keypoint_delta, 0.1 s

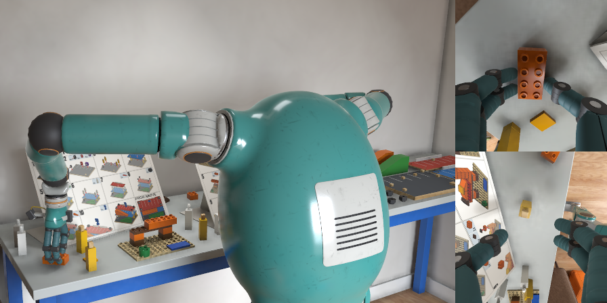R 183 560 1838, 0 100 0, 60 0 -80, 57, tips 0 -38 146, 12 37 147, -12 37 146. L -449 692 1496, -1 100 1, 12 -1 99, 30, tips 0 23 146, 12 -24 146, -12 -23 147. Base. Camera 714, 1 25 97, 100 -3 0

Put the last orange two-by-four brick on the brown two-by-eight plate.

R500500500502500496497500503t500500500i500500500m500500500 L500500500498500483502500516t500492498i500504500m500506499
